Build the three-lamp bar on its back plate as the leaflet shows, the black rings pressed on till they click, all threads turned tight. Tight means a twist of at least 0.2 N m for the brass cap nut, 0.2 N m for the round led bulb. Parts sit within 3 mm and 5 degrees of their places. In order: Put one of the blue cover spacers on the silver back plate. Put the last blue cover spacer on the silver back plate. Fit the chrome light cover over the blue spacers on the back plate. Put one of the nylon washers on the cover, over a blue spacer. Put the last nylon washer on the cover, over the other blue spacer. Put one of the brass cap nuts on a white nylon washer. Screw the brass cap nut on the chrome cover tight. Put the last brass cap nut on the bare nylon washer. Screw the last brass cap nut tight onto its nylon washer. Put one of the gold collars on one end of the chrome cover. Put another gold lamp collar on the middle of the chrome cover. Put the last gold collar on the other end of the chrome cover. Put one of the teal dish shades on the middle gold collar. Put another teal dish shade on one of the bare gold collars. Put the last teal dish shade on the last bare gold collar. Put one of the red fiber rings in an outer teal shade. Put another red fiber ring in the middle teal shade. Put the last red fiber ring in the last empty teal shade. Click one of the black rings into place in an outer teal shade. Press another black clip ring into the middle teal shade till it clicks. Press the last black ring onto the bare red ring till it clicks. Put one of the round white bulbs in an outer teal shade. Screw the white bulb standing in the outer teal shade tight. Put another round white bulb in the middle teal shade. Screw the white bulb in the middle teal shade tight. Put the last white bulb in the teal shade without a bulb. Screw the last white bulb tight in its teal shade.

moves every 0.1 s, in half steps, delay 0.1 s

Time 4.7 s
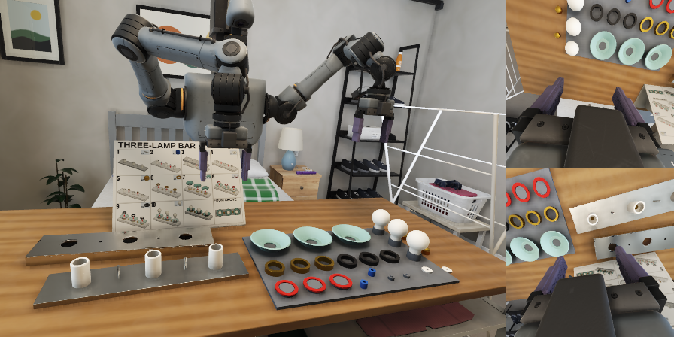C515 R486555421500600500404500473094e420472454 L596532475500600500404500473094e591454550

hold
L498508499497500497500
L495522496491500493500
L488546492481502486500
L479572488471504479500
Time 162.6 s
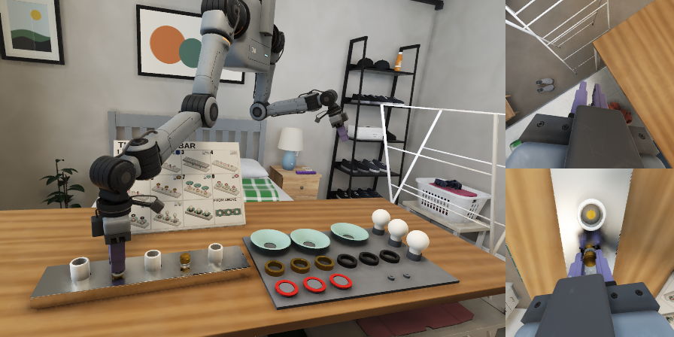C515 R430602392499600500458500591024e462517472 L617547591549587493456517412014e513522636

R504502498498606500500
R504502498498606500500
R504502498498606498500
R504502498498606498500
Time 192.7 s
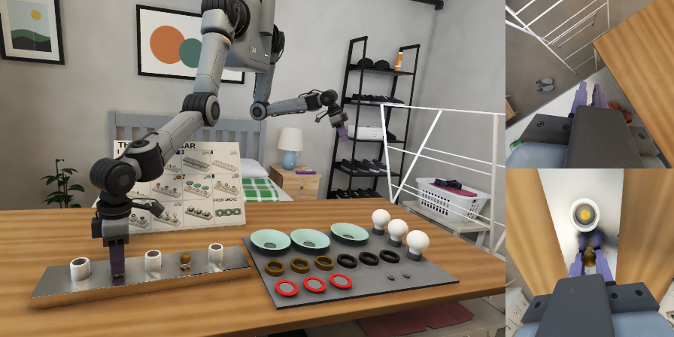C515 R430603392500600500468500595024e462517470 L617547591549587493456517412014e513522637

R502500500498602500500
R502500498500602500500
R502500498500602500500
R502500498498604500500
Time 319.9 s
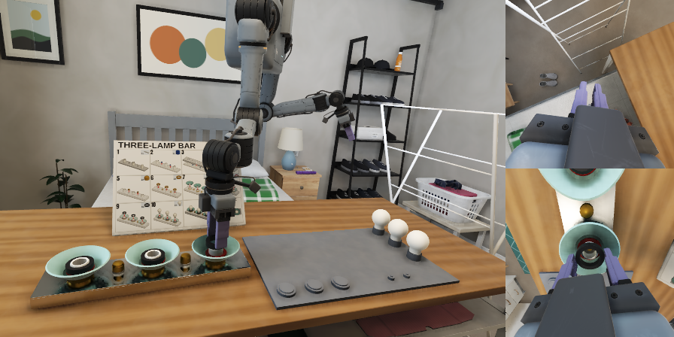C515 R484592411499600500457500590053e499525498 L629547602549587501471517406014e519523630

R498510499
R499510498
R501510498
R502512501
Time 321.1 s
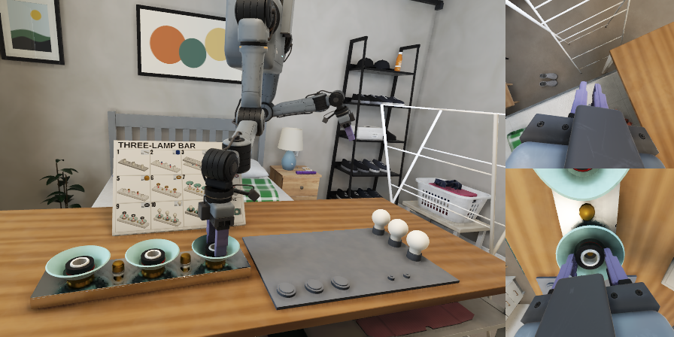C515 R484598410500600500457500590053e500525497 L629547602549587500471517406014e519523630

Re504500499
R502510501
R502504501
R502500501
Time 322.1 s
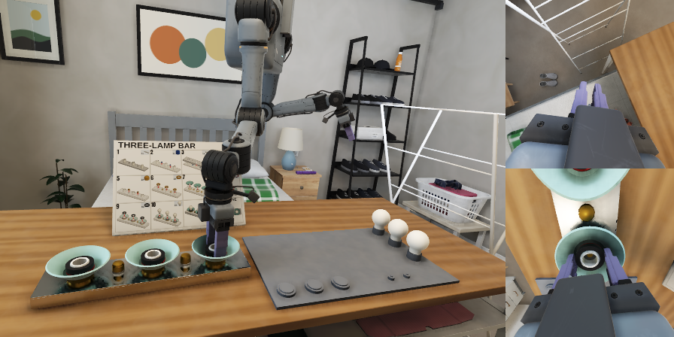C515 R484598410499600500457500590053e500525497 L629547602549587501471517406014e519523630

hold
hold
R500502500500500500496
hold
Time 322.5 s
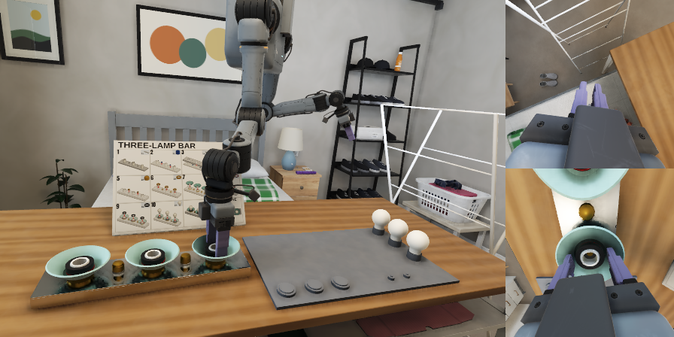C515 R484598410500600499457500590063e500525497 L629547602549587501471517406014e519523630

hold
R500502500500500500493
R499502502500500500490
R500498500500500500503
R498486499
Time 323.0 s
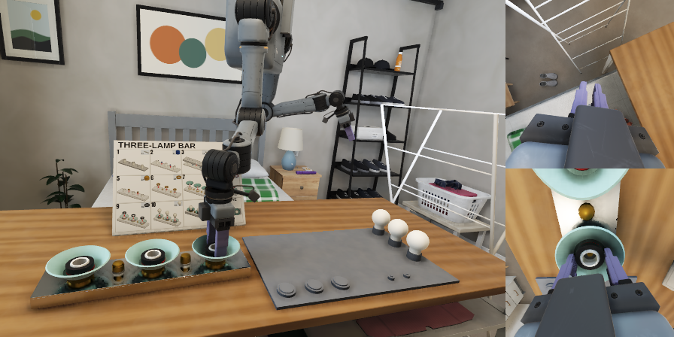C515 R484598411500600499457500590053e501525497 L629547602549587501471517406014e519523630

R500472500
R505456497
R514454496502496501500
R539466486502486501500
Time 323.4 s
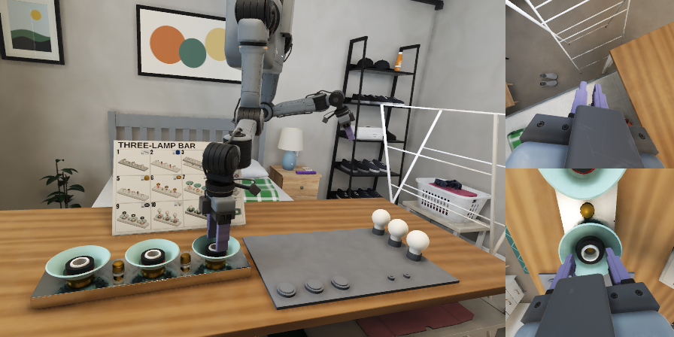C515 R484594411500600499457500590059e499525498 L629547602549587501471517406014e519523630

R569482476501478498500
R597490473501470498500
R611492473500464500500
R615494476500462500500
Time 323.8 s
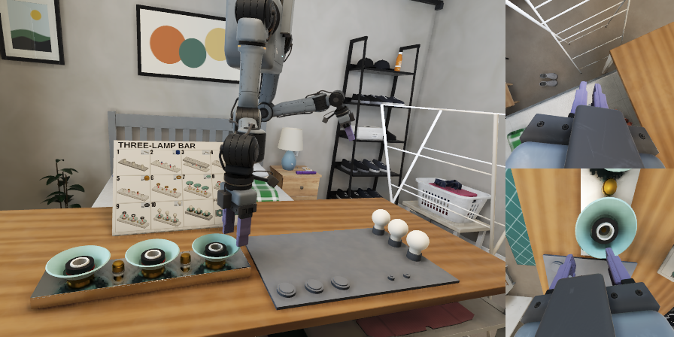C515 R498587406500600500443500582059e497525495 L629547602549587501471517406014e519523631

R617494481501460498500
R620494488501458498500
R618494493498458499500
R618492500498458499500
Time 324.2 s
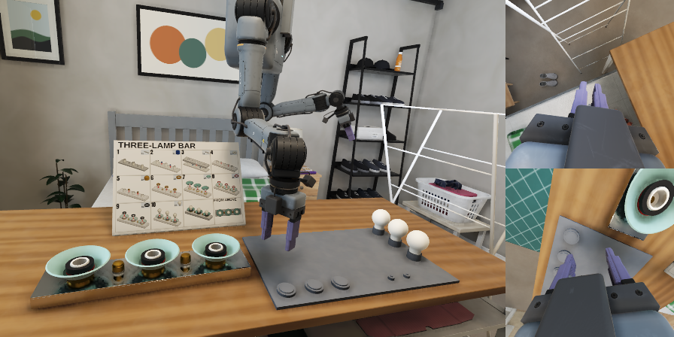C515 R524586402500600500421500561059e499525488 L629547602549587501471517406014e519523631

R618492508501458498500
R618494516501456498500
R618494523501456498500
R614494532501456498500
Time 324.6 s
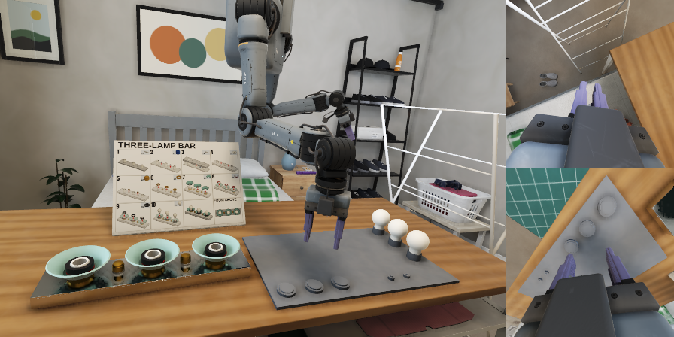C515 R550584403500600500405500532059e505524481 L629547602549587501471517406014e519523631

R612492537501456498500
R609492547500456500500
R605492554500456500500
R601494561501456498500
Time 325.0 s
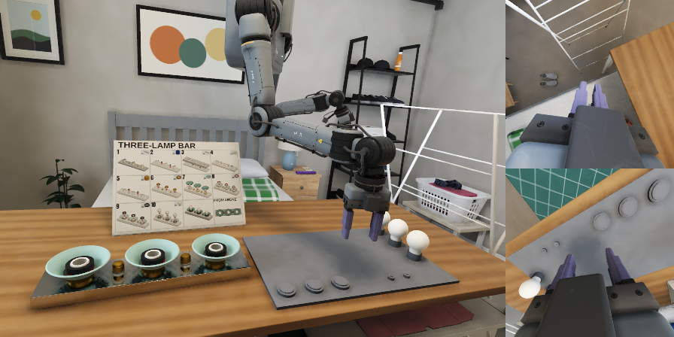C515 R575583412500600500400500499059e513522477 L629547602549587501471517406014e519523631

R598494567501456498500
R594494574501458498500
R590494579500460500500
R585494584500460500500
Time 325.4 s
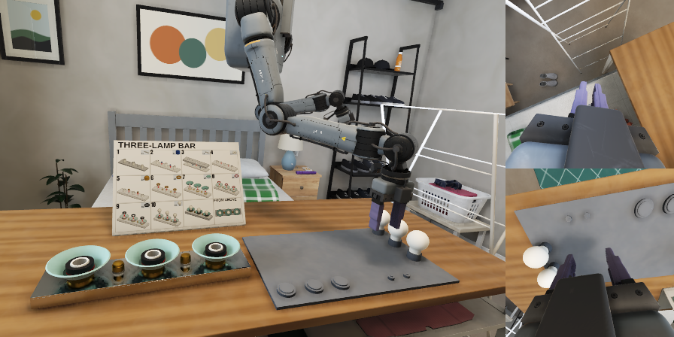C515 R597581426500600500406500466059e522519477 L629547602549587501471517406014e519523631

R582494585502460499500
R573496587502464499500
R566498583500466500500
R550504568500474500500
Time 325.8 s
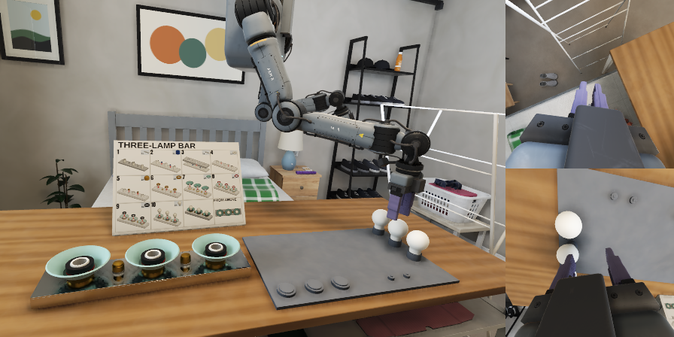C515 R615580445500600500420500440059e532516480 L629547602549587501471517406014e519523631

R535510547501482498500
R516520523
R504524507
R500514500500500500500
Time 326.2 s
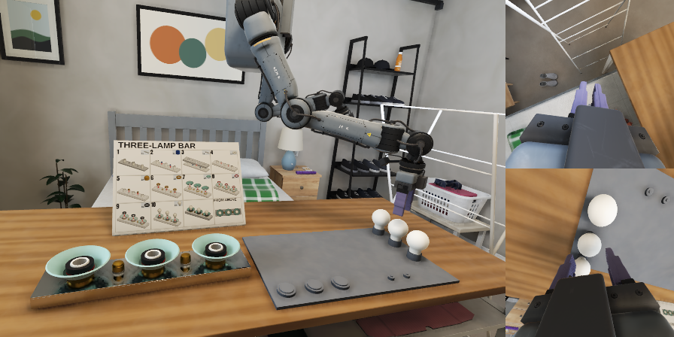C515 R623583456500600500430500429059e537514482 L629547602549587501471517406014e519523631

hold
hold
hold
hold
R500502500500500500510
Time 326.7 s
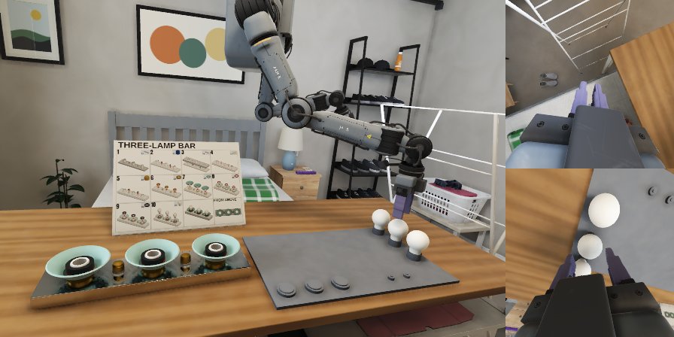C515 R623585456500600500430500429059e538514482 L629547602549587501471517406014e519523630

R500508500
R501518498
R499536498
R498548499
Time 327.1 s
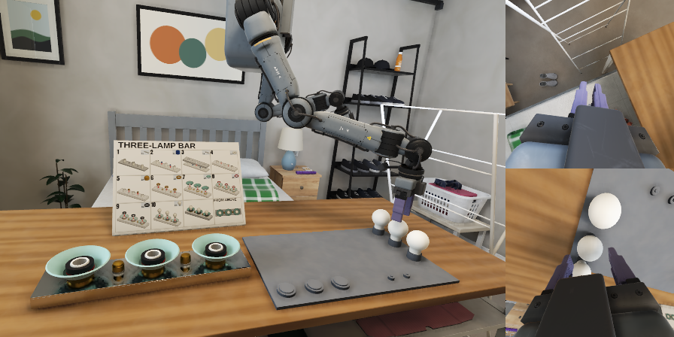C515 R623588456500600500430500429069e538513482 L629547602549587501471517406014e519523630

R500548500
R502538501500500500500
R500528500
R498520499
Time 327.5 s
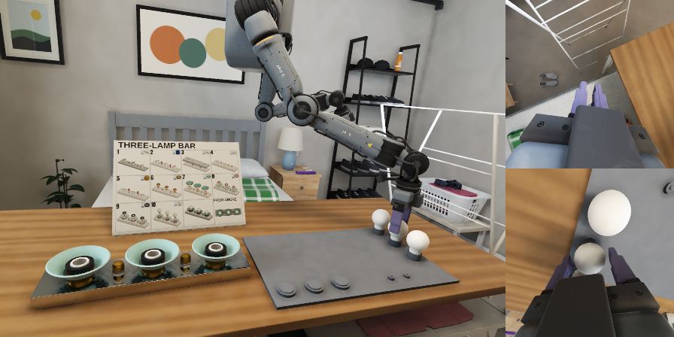C515 R623597456500600500430500429069e542511480 L629547602549587501471517406014e519523631

R500510500
hold
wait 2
R500500500500500500485
hold
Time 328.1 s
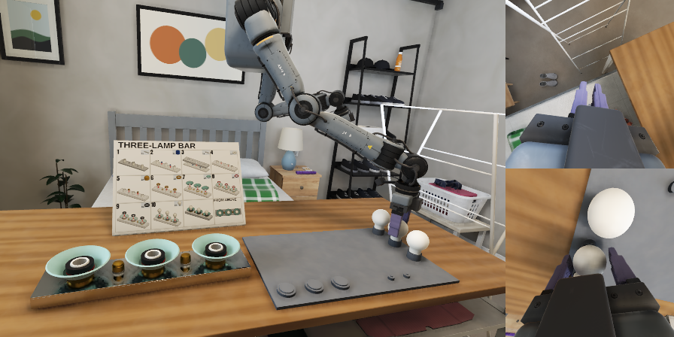C515 R623599456500600500430500429069e543510480 L629547602549587501471517406014e519523630

hold
hold
hold
hold
R500494500500500500495
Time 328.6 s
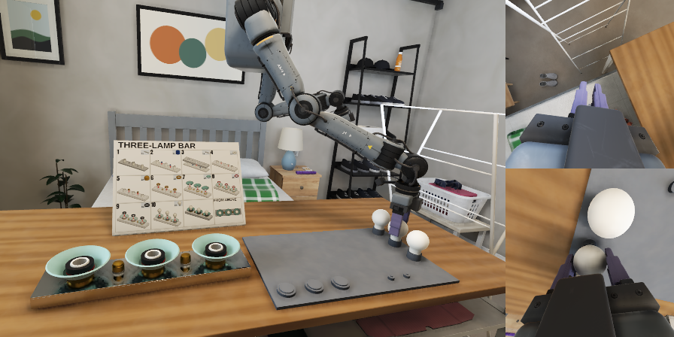C515 R623599456500600500430500429056e543510480 L629547602549587501471517406014e519523630

R500482500
R500466500
R500448500
R490448493500498500500
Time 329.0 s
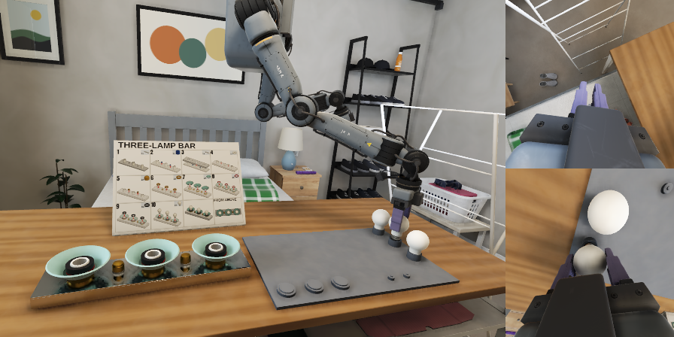C515 R623594456500600500430500429056e541512481 L629547602549587501471517406014e519523630

R472464480500494500500
R449480461499488502500
R426488446500484500500
R408492435500482500500
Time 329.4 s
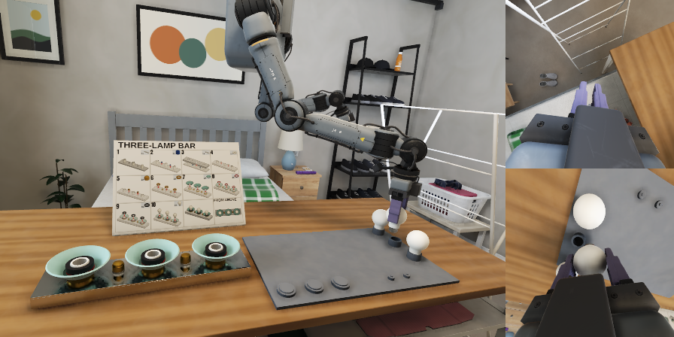C515 R615586450500600500435500424056e533516481 L629547602549587500471517406014e519523630

R400494433500480500500
R400494433500478500500
R397496436499478502500
R394496439499480502500
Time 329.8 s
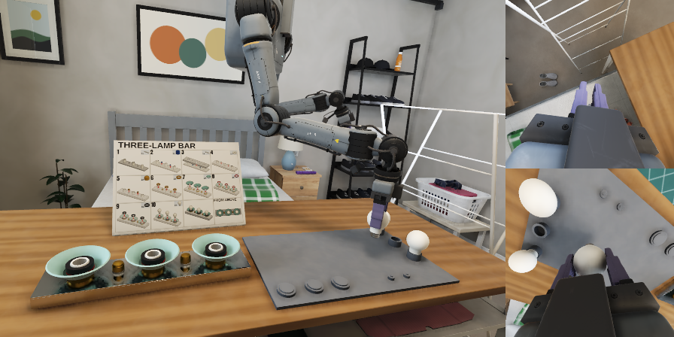C515 R596585437501600500446501416056e517521482 L629547602549587500471517406014e519523630

R394494439500480500500
R394494441500478500500
R393496445498478501500
R392496447498478501500
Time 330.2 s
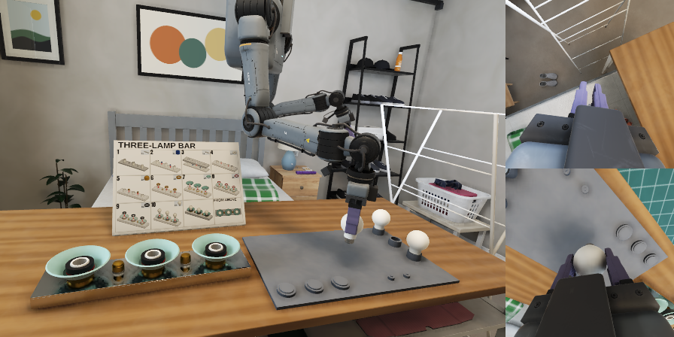C515 R570583422501600500462500407056e507524485 L629547602549587500471517406014e519523630

R392494449499480502500
R391494451499480502500e495502503
R389494452499478502500e496500499
R386494454500478500500e497500497
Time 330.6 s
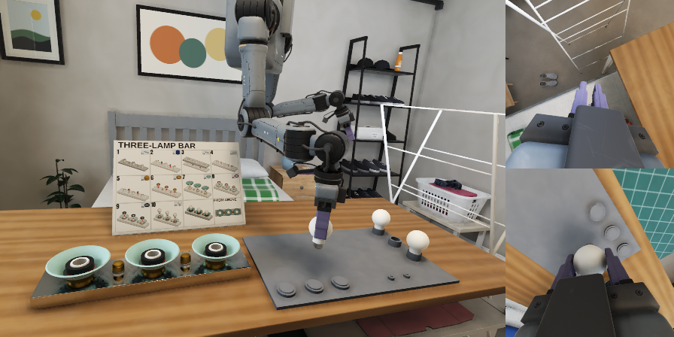C515 R545582411500600499478499402056e503525488 L629547602549587500471517406014e519523630

R389496459500478500500
R388494461499478502500
R386492462499480502500
R385494466499480502500
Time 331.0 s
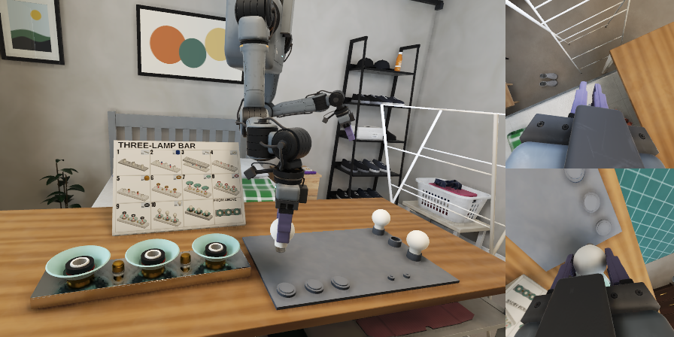C515 R523581403501600499493499400056e503524486 L629547602549587500471517406014e519523630

R382496467499478502500
R382494469499478502500
R383494472499478502500
R382496476501478502500
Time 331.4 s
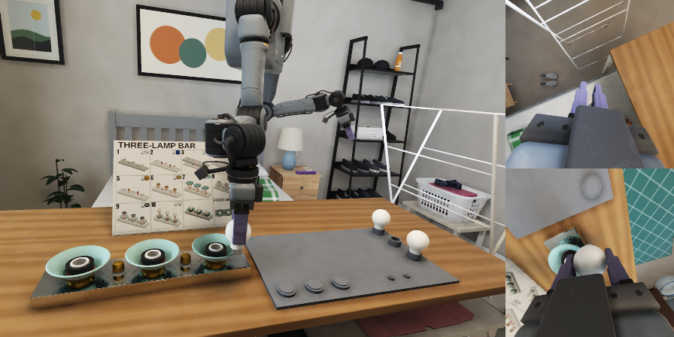C515 R497580396500600499510499400056e500523479 L629547602549587500471517406014e519523630

R380496477501480502500
R379496479500480500500
R381496481500478500500
R380498485499478502500
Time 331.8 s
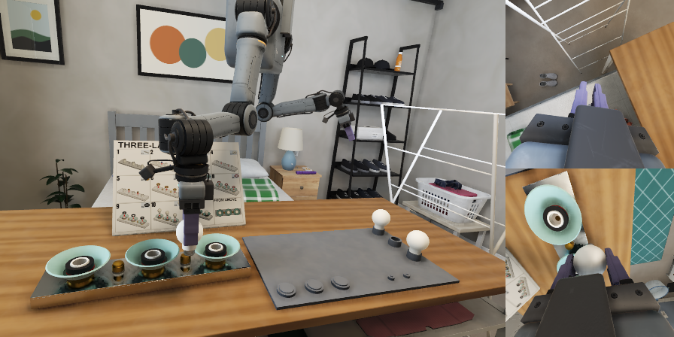C515 R471579390500600499526499403056e491521470 L629547602549587500471517406014e519523630

R379498487499480502500
R378496489500480500500
R380496490500478500500
R381498494500478500500
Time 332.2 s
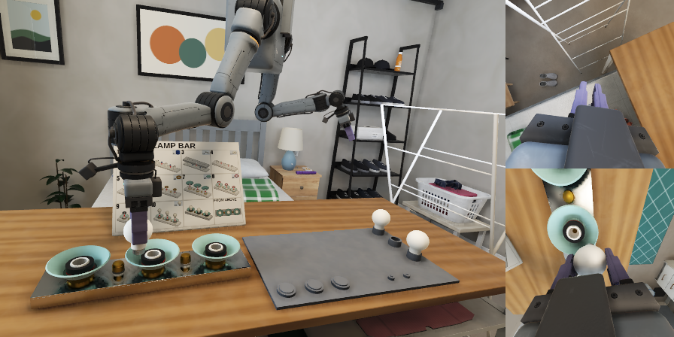C515 R441579387500600500543500410056e473515462 L629547602549587500471517406014e519523630

R383498496500480500500
R397500498500484500500
R419506498499488502500
R450516501499492502500
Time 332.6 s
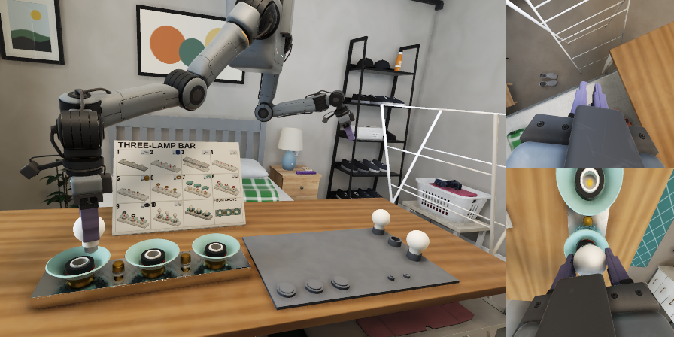C515 R419579386500600500555500416056e453503457 L629547602549587500471517406014e519523630

R479524500
R496522501
hold
hold
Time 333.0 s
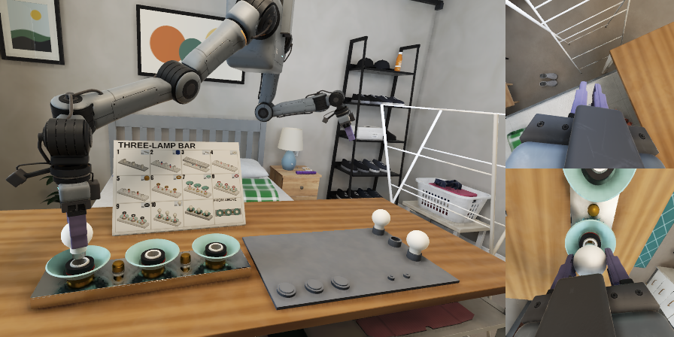C515 R413583386500600500558500418056e448498455 L629547602549587501471517406014e519523630

hold
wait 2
R500502500
R501508498
R501510498
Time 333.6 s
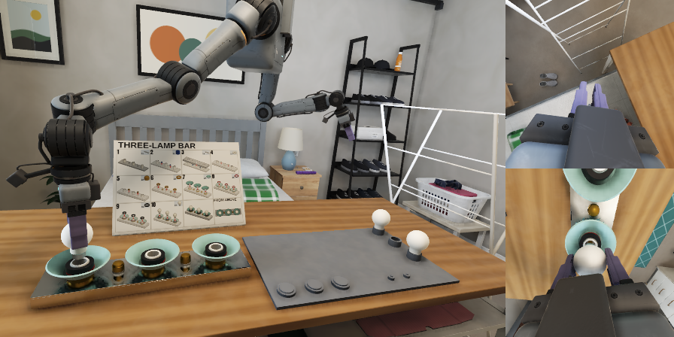C515 R413583386499600500558500418056e448498456 L629547602549587501471517406014e519523630

R500510500
R500510500498498499500
R501510498
R500512500500500500500
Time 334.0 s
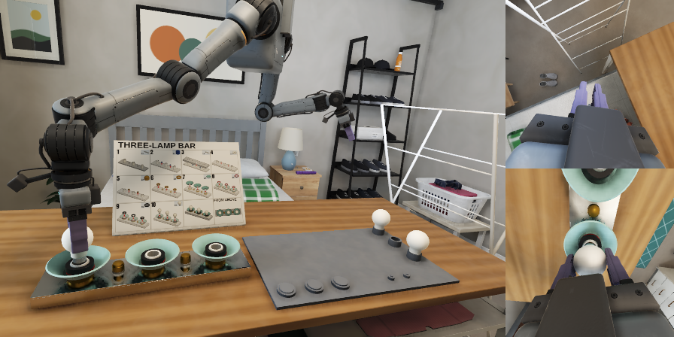C515 R413586386500600500558500419056e448498455 L629547602549587501471517406014e519523630

R500508500
R500504500
hold
hold
R500506500500544500500e515518506
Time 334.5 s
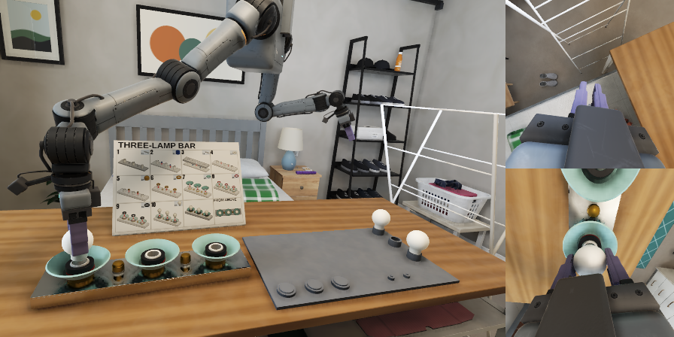C515 R413587386500600500558500419056e448497455 L629547602549587500471517406014e519523631

R500506500500588500500
R500506500500604500500
R500506500500604500500
R500506500500606500500
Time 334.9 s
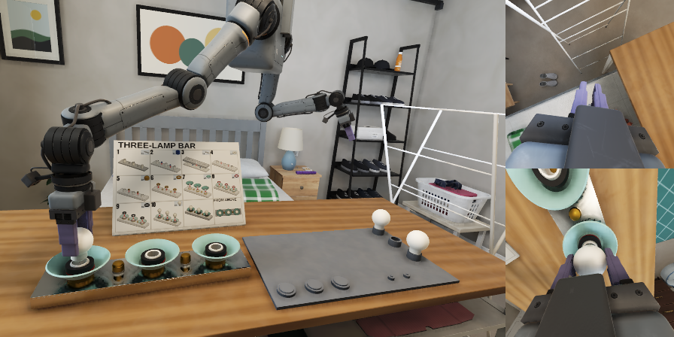C515 R413587386500600500501500400056e453502456 L629547602549587501471517406014e519523631

R500506500500606500500
R500506500500604500500
R500506500500604500500
R500506500500606500500
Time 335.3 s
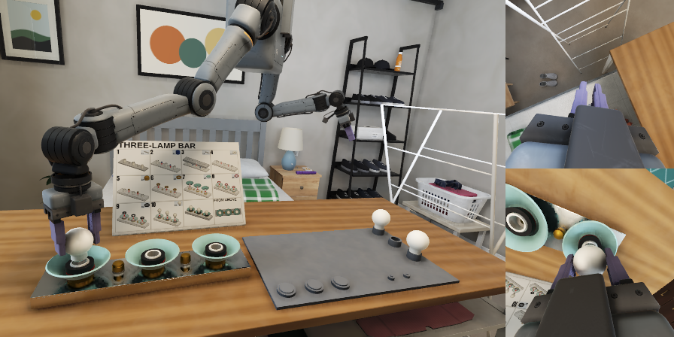C515 R413587386500600500430500429056e460507457 L629547602549587501471517406014e519523631

R500506500500606500500
R500506500498606499500
R500506500498604499500
R500506500500604500500
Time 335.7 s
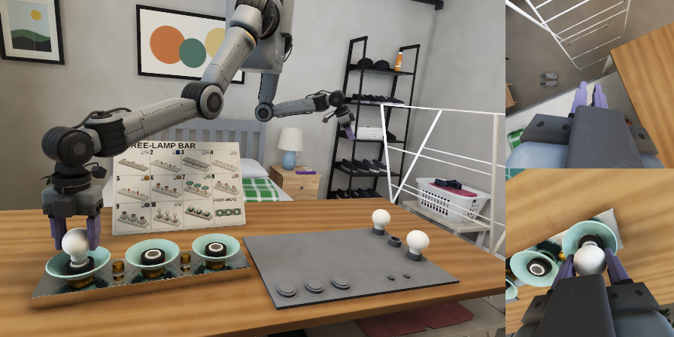C515 R413587386500600500400500490056e465509456 L629547602549587501471517406014e519523631

R500506500500606500500
R502506501500606500500e518490472
R502506501500604500500
R502506501500604500500
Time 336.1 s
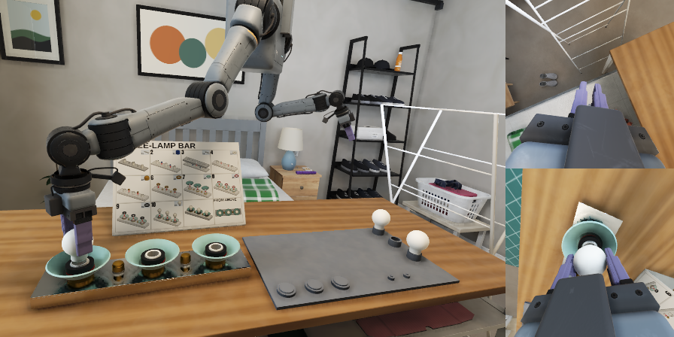C515 R413587386500600500430500571056e469508452 L629547602549587500471517406014e519523630

R500506500500606500500
R502506501498606499500
R502506501498606499500
R502506501500604500500
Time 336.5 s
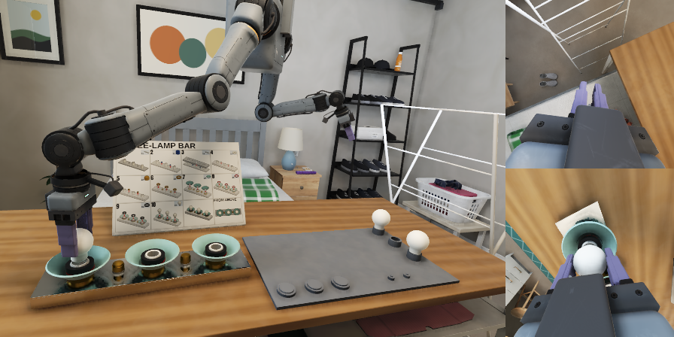C515 R413588386500600500491500600056e470504445 L629547602549587500471517406014e519523630

R502504501500604500500
R502504501498604499500e498480479
R502504501498606499500e500492492
R502504501500606500500e501500498
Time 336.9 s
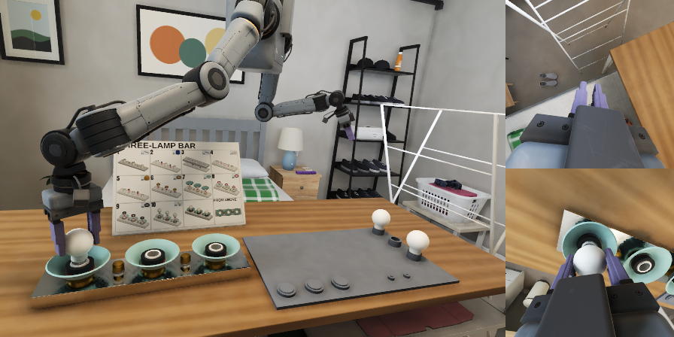C515 R413588386501600500571500570056e470498439 L629547602549587500471517406014e519523630

R500504500500604500500e500500500
R501504498500604500500e501502502
R501504498499606502500e502502501
R501504498499606502500e501500498
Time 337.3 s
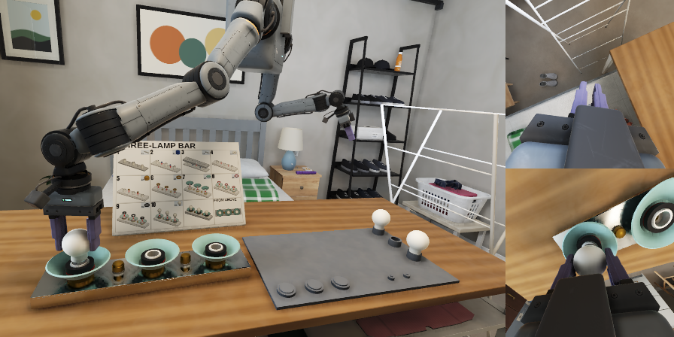C515 R413588386500600500600500509056e470498439 L629547602549587501471517406014e519523630

R500504500500604500500e500500500
R500504500500604500500e500500500
R500504500499606502500
R500504500499606502500
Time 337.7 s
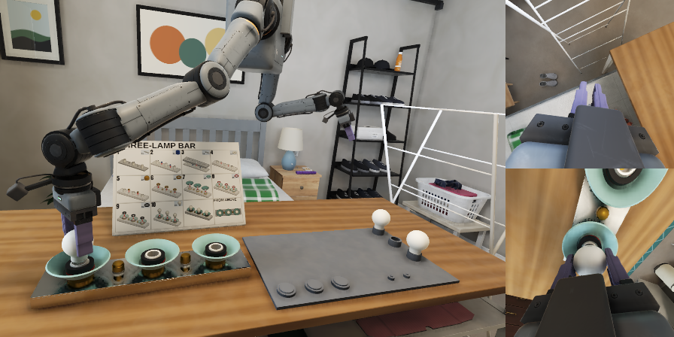C515 R413588386500600500570500428056e470498438 L629547602549587501471517406014e519523630

R500504500500598500500
R500504500500560500500
R500504500500522500500
hold
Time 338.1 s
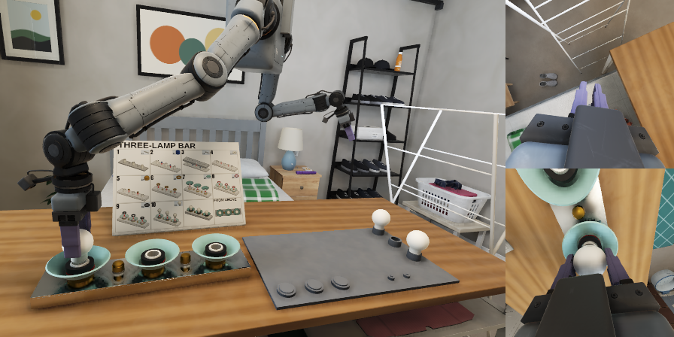C515 R413588386499600500521500402056e469494435 L629547602549587500471517406014e519523630

hold
R500500500
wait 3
R500500500500500500510
R500500500500500500508
hold
hold
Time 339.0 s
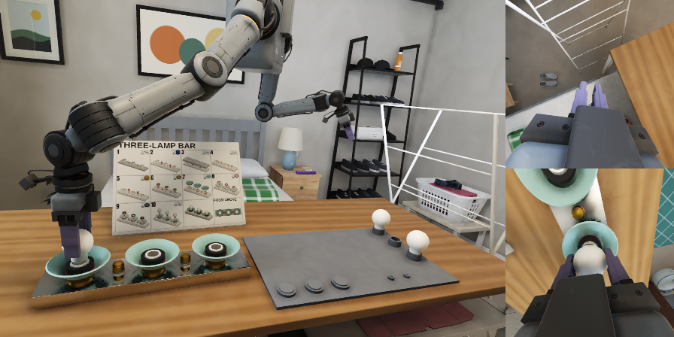C515 R413588386499600500520500402057e469494435 L629547602549587501471517406014e519523630

R500500500500498500500
R498502499500464500500e504516514
R498504499500422500500
R501504502500402500500
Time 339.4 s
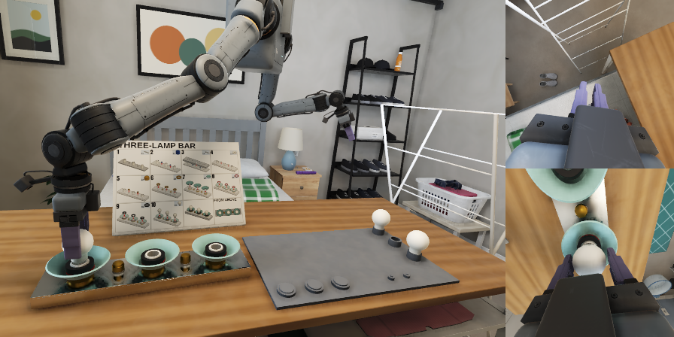C515 R413588386499600500539500408064e469495436 L629547602549587500471517406014e519523630

R500500500500398500500
R500500500500396500500
R500502500500398500500e502532536
R500502500500398500500
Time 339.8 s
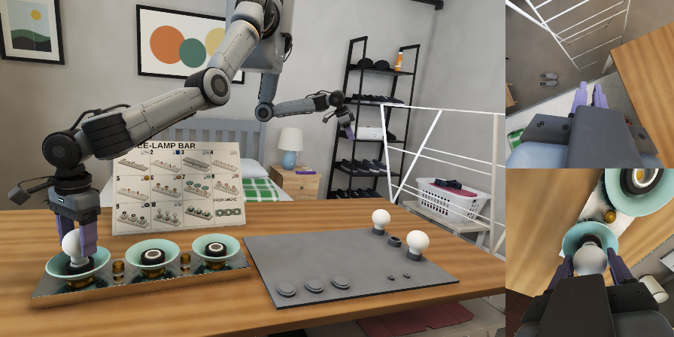C515 R413588386500600500593500462064e471501441 L629547602549587501471517406014e519523631

R500502500501398498500
R500500500499398498500
R500500500498398499500
R500500500498398499500
